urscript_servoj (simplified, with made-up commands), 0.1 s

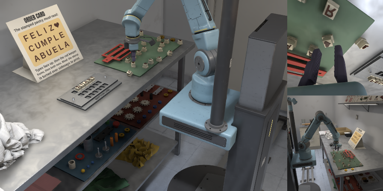R joints 28 29 34 125 -38 39 -26, 460 -13 912, -1 0 -100, -66 75 0, 27. Torso joints 503. Base. Camera -457 1304 1739, 46 -70 -55, -84 -54 -1
servoj([0.4974, 0.5018, 0.5861, 2.1840, -0.6719, 0.6875, -0.4520])
rq_move(159)
set_torso([0.503])
set_base([0.000, 0.000, 0.0000])

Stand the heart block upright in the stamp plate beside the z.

servoj([0.4934, 0.5097, 0.5789, 2.1822, -0.6769, 0.6805, -0.4474])
